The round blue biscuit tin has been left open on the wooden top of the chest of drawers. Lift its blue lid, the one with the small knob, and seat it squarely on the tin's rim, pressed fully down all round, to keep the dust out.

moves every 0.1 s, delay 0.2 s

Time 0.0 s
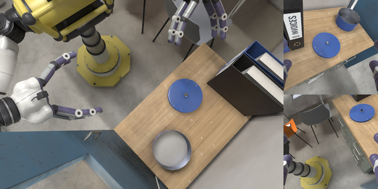C579 R437679292563563546541523412202t529383735i529616735m471616735r471384735e307716248 L559693352504561421407474475202t529617735i529383734m471383734r471617734e598727487

hold
Lt500502499i500498499m500498499r500502499
Lt500511493i500489494m500489494r500511494
Lt500521485i500478487m500478487r500522487
Lt500525481i500474483m500474483r500526483
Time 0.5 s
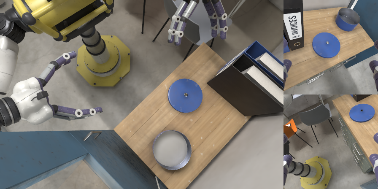C579 R437679292563563546541523412202t529383735i529616735m471616735r471384735e307716248 L559693352504561421407474475202t529621732i529380733m471380733r471620733e598727487

Lt500519485i500480486m500480486r500520486
Li500489492m500489492r500511492
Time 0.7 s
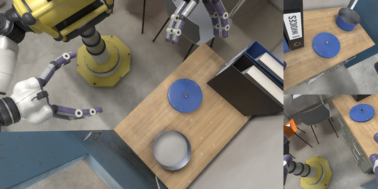C579 R437679292563563546541523412202t529383735i529616735m471616735r471384735e307716248 L559693352504561421407474475202t529634723i529367726m471367726r471633726e598727487

Lt500502497
hold
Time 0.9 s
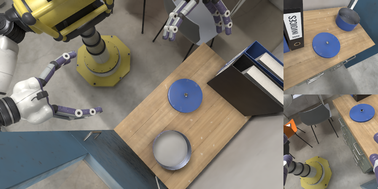C579 R437679292563563546541523412202t529383735i529616735m471616735r471384735e307716248 L559693352504561421407474475202t529646713i529355716m471355716r471645716e598727487

Lt500496503i500501500m500501500r500499500
L498503494501500500500t500487512i500513508m500513508r500487508
L494507484503500499500i500513508m500513508r500487508
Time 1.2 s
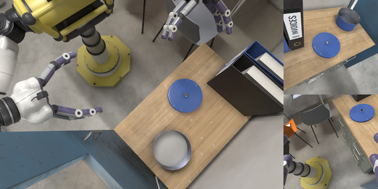C579 R437679292563563546541523412202t529383735i529616735m471616735r471384735e307716248 L559693352504561421407474475202t529647711i529352715m471352715r471648715e598727487

L490513470506501498500t500488510i500511507m500511507r500489507
L487517458507501497500t500496503i500508505m500508505r500492505
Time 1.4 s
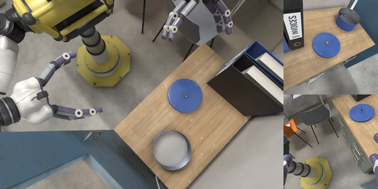C579 R437679293563563546541523412202t529383735i529616735m471616735r471384735e307716248 L558693350504562421407474475202t529638720i529359719m471359719r471641719e598727483

L486522452508501497500t500497502i500506504m500506504r500494504
L486525450509501497500t500497502i500505504m500505504r500495504
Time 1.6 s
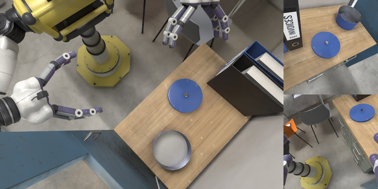C579 R437679292563563546541523412202t529383735i529616735m471616735r471384735e307716248 L556696344504565424406476475202t529632725i529366723m471366723r471634723e598726473

L488526450509501497500t500501499i500501500m500501500r500499500
L489527451508501497500t500495502i500510504m500510504r500490504
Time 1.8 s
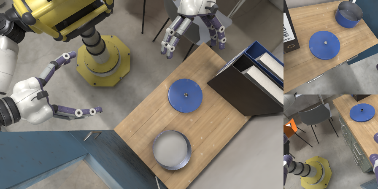C579 R437679293563563546541523412202t529383735i529616735m471616735r471384735e307716248 L554700336504569427406479474202t529631725i529369725m471369725r471631725e598725466

L492530453508501497500t500501499i500501500m500501500r500499500
L495532455507501497500t500494503i500509504m500509504r500491504
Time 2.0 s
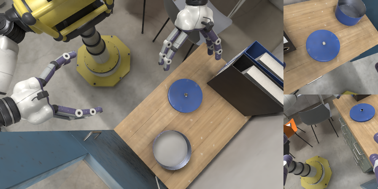C579 R437679292563563546541523412202t529383735i529616735m471616735r471384735e308716248 L551706326505574433405482474202t529630726i529371727m471371727r471629727e596724454

L499535457507500496500t500488505i500519507m500519507r500481507
L502538459507500496500t500482507i500528509m500528509r500472509
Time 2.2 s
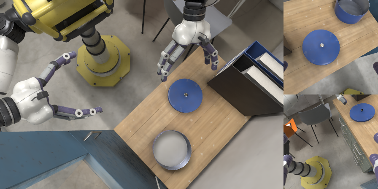C579 R437679292563563546541523412202t529383735i529616735m471616735r471384735e307716248 L550712317505578438405486474202t529628727i529376728m471376728r471624728e594724444

L507541462507501496500t500486505i500520506m500520506r500480506
L513543467507501497500t500512496i500479493m500479493r500522493
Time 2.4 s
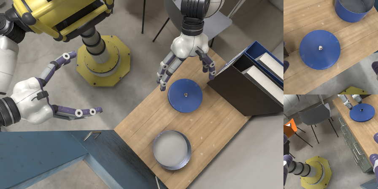C579 R437679292563563546541523412202t529383735i529616735m471616735r471384735e307716248 L549719308506582443404489474202t529623729i529383731m471383731r471617731e591724435

L517541475507501497500
L518538482506500497500i500477492m500477492
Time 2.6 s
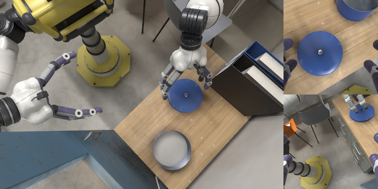C579 R437679292563563546541523412202t529383735i529616735m471616735r471384735e307716248 L550728300508585448404493474186t529611733i529400737m471400737r471600737e588725429

L517530489504500497500
L515524494502500498500t500498501
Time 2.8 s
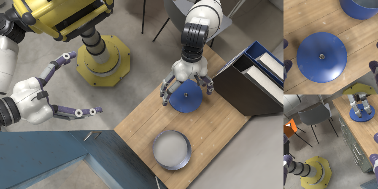C579 R437679292563563546541523412202t529383735i529616735m471616735r471384735e307716248 L554737295508588454403496475202t529625729i529379731m471379731r471622731e587726424

L511514497501500499500t500500499r500500499
Lt500501500
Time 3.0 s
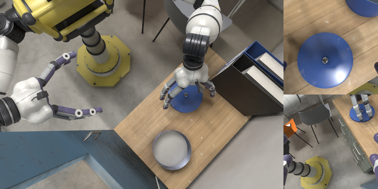C579 R437679292563563546541523412202t529383735i529616735m471616735r471384735e307716248 L558744292510590458403499475202t529628728i529372728m471372728r471628728e586728423

hold
hold
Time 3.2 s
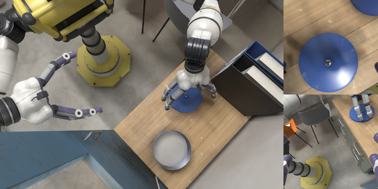C579 R437679292563563546541523412202t529383735i529616735m471616735r471384735e307716248 L560747292510591459403500476202t529627728i529372728m471372728r471628728e586728423

L500501500
L502507501
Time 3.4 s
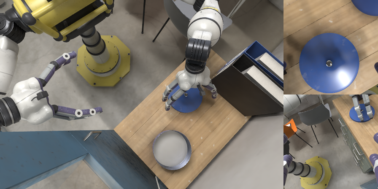C579 R437679292563563546541523412202t529383735i529616735m471616735r471384735e307716248 L560747292510591459403500475202t529629728i529372728m471372728r471628727e586728423

L503514502
L503520502
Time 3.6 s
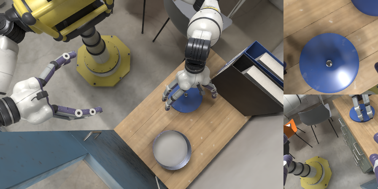C579 R437679292563563546541523412202t529383735i529616735m471616735r471384735e307716248 L560747292510590459403500475202t529629728i529372728m471372728r471628727e586728423

L502523500
L500521500e500515504
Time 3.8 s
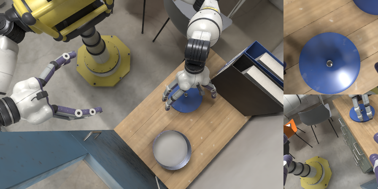C579 R437679292563563546541523412202t529383735i529616735m471616735r471384735e307716248 L560751292511591459403500475202t529629728i529372728m471372728r471628727e586731425

L499516500
L499510500
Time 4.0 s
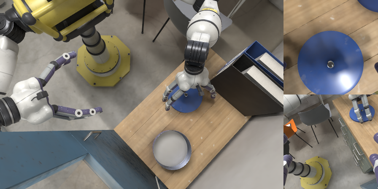C579 R437679292563563546541523412202t529383735i529616735m471616735r471384735e307716248 L561754292511590459403500475202t529629728i529372728m471372728r471628727e587732426

L500506500
hold
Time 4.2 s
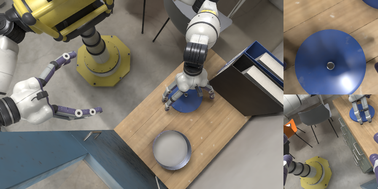C579 R437679292563563546541523412202t529383735i529616735m471616735r471384735e307716248 L561758292510590459403500475202t529629728i529372728m471372728r471628727e586735426

L501501500
hold
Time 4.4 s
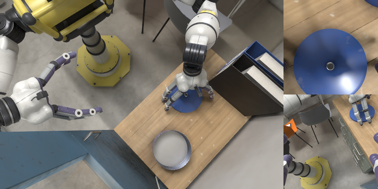C579 R437679292563563546541523412202t529383735i529616735m471616735r471384735e307716248 L561759292511590459403500475202t529629728i529372728m471372728r471628727e586736427

L500500500
Lm500505504r500495504
Lm500514506r500486506
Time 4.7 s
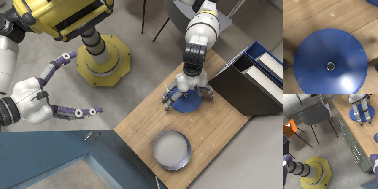C579 R437679292563563546541523412202t529383735i529616735m471616735r471384735e307716248 L561760292510590459403500475202t529629728i529372728m471372728r471628727e587736427

Lm500514506r500486506
Lm500515505r500485505
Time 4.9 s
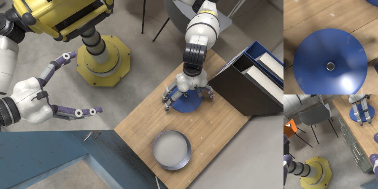C579 R437679292563563546541523412202t529383735i529616735m471616735r471384735e307716248 L561760292510590459403500475202t529629728i529372728m471374730r471626729e587736427

Lm500515505r500485505
Lm500515504r500485504
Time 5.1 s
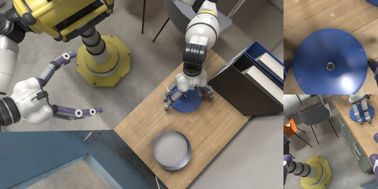C579 R437679292563563546541523412202t529383735i529616735m471616735r471384735e307716248 L561760292510590459403500475202t529629728i529372728m471385734r471615733e587736427

Lm500515504r500485504
hold
hold
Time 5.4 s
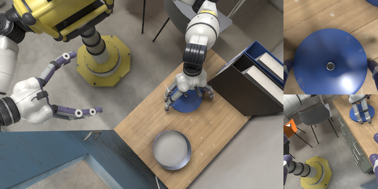C579 R437679292563563546541523412202t529383735i529616735m471616735r471384735e307716248 L561759292510590459403500475202t529629728i529372728m471389735r471611735e587736427

hold
L500494500
L500486499
L499474497
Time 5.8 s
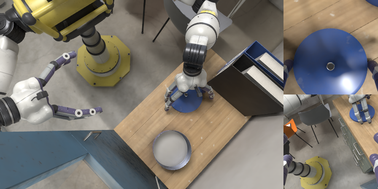C579 R437679292563563546541523412202t529383735i529616735m471616735r471384735e307716248 L561759292510590459403500475202t529629728i529372728m471389735r471611735e587736427

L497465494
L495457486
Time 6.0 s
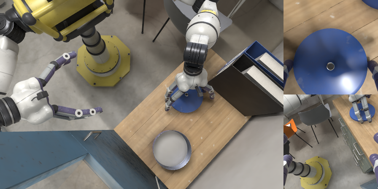C579 R437679292563563546541523412202t529383735i529616735m471616735r471384735e307716248 L561756292510590458403500475202t529629728i529372728m471389735r471611735e586735426

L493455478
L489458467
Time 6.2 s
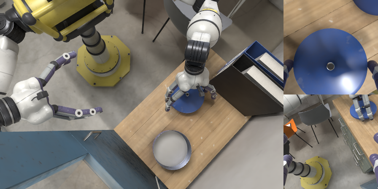C579 R437679292563563546541523412202t529383735i529616735m471616735r471384735e307716248 L560746289510590458403499475202t529629728i529372728m471389735r471611735e585728421

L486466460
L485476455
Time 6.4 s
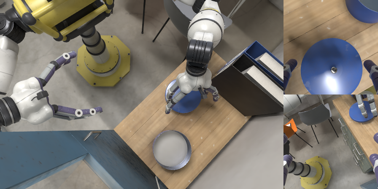C579 R437679292563563546541523412202t529383735i529616735m471616735r471384735e307716248 L559739285510591459403499476202t529629728i529372728m471400738r471600738e584725418

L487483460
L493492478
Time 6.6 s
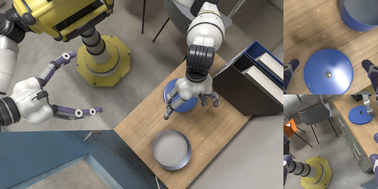C579 R437679292563563546541523412202t529383735i529616735m471616735r471384735e307716248 L555731274509591460403499476202t529628728i529372728m471402739r471597738e576716405

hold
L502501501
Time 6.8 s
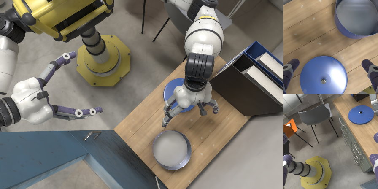C579 R436679292563563546541523412202t529383735i529616735m471616735r471384735e307716248 L552729268509592461403499476202t529629728i529372728m471403739r471597738e572712399

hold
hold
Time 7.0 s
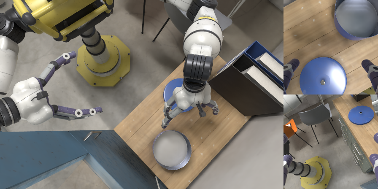C579 R437679293563563546541523412202t529383735i529616735m471616735r471384735e307716248 L553729269510591460403500475202t529629728i529372728m471403739r471597738e572712400

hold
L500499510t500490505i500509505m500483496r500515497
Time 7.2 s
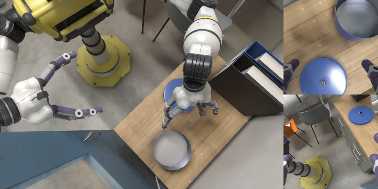C579 R437679292563563546541523412202t529383735i529616735m471616735r471384735e307716248 L553729269511591459403500475202t529629728i529372728m471403739r471597738e573713401

L499499522t500501499i500499500m500469489r500531489
L500499536t500504498
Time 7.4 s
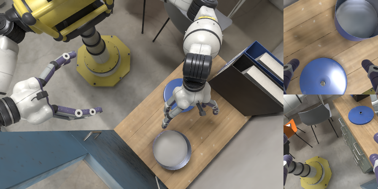C579 R437679292563563546541523412202t529383735i529616735m471616735r471384735e307716248 L553729269511590459403500475202t529628728i529372728m471402739r471598738e573713401

Re499500500 L501503545i500496497e524498538
L501512547m500495497e526500544
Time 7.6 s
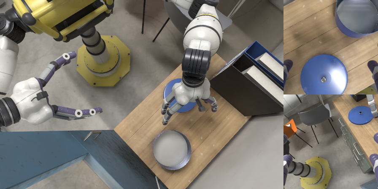C579 R437679292563562546541523412202t529383735i529616735m471616735r471384735e307716248 L553729277511590458403501475202t529628728i529373729m471376730r471623730e577715407

L501519544t500499500
L501529531
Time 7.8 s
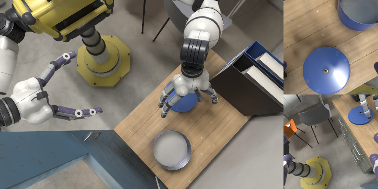C579 R437678292564562546541523412202t529383735i529616735m471616735r471384735e307716248 L553730286513589457403501474202t529630727i529372728m471372728r471627728e583714416

L503532515
L502529504
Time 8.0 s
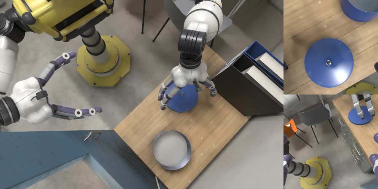C579 R437679292564562545541523412202t529383735i529616735m471616735r471384735e307716248 L553735294512589456403501475202t529629727i529372727m471372727r471628728e586718423

L502523499
L501513497
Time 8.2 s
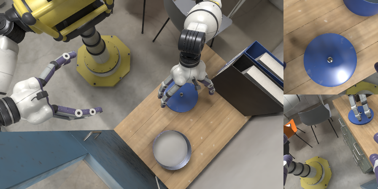C579 R437679292563563546541523412202t529383735i529616735m471616735r471384735e307716248 L554742295511590457403500475202t529629727i529372727m471372727r471628728e587722425

hold
hold
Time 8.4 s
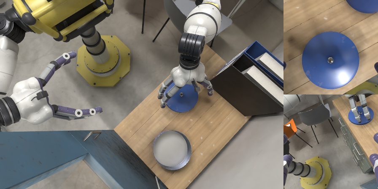C579 R437679292563563546541523412202t529383735i529616735m471616735r471384735e307716248 L554745294511590458403500475202t529629727i529372727m471372727r471628728e587723425

hold
L501507497
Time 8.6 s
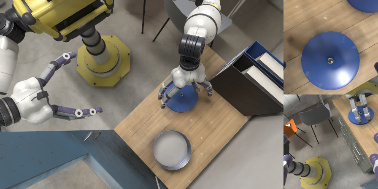C579 R437679292563563546541523412202t529383735i529616735m471616735r471384735e307716248 L554745294510590459403500475202t529629727i529372727m471372727r471628728e587723425

L501515495
L501525496
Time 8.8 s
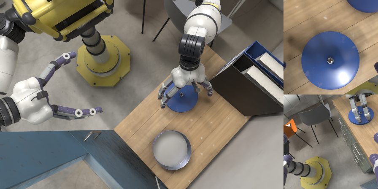C579 R437679292563563546541523412202t529383735i529616735m471616735r471384735e307716248 L554745294510590459403500475202t529629727i529372727m471372727r471628728e587723425

L500528498
L500526500
